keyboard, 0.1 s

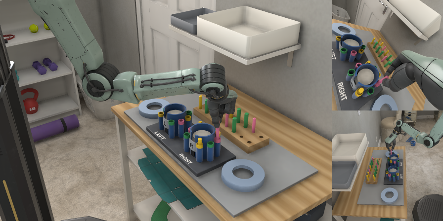R 155 679 1076, 2 100 4, 43 -4 90, 0, tips 19 44 148, 22 69 150, 8 54 76, -14 51 68. Base. Camera 857, -2 51 86, 100 4 0

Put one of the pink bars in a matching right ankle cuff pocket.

> a1 f14 w1
